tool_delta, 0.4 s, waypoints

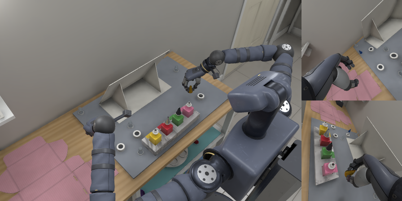R 218 948 950, 0 100 1, -100 0 -1, 12, tips 16 34 124, 23 61 125, 6 59 126, -10 42 56, -22 41 51. L -200 872 594, 0 100 0, 59 0 -80, 40, tips 15 -20 125, 24 -74 125, 7 -74 125, -10 -41 66, -22 -39 60. Base. Camera 1985, 0 74 67, 100 -1 0

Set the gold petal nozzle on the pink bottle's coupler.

R564509501500501471488t501514495i499492497m499493497r500500500l500500500 L500500500500500500501i500500500m500500500r500500499l500500499
